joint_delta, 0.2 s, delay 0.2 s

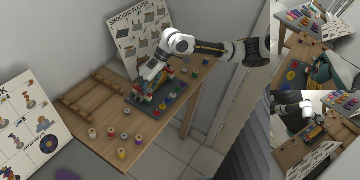R joints 4 33 103 52 -71 -31, 445 -327 97, 0 0 -100, 80 60 0, 17, tips 12 24 124, 17 67 125, 7 45 70, -10 41 62, -21 40 56. Torso joints 408. Base. Camera 538 358 789, -4 -70 -71, -100 2 3

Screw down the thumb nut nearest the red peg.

R500500500500500500484t489512499i512489499m500500499r500500499l500500500 B500500500
